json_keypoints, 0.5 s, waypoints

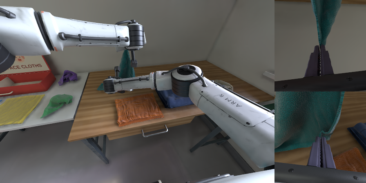R 676 -79 883, 70 -43 -57, -50 -86 4, 2. L 710 -75 1138, 94 -1 -33, -5 98 -17, 3. Base. Head -12 42. Camera 152 -17 1288, 73 -15 -67, -21 -98 0
{"right": {"points": [592.1, -26.8, 951.3, 681.9, -69.3, 883.0, 670.7, -88.6, 883.9]}, "left": {"points": [597.2, -74.2, 1177.4, 709.8, -63.6, 1135.6, 711.0, -86.4, 1139.6]}, "base": [0.0, 0.0, 0.000], "head": [-0.208, 0.732]}

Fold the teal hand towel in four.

{"right": {"points": [582.0, -91.0, 1030.2, 678.8, -110.5, 961.2, 674.8, -129.9, 964.0]}, "left": {"points": [600.8, -23.5, 1237.7, 710.4, -15.8, 1187.8, 713.4, -39.6, 1197.4]}, "base": [0.1, 0.0, 0.000], "head": [-0.206, 0.731]}
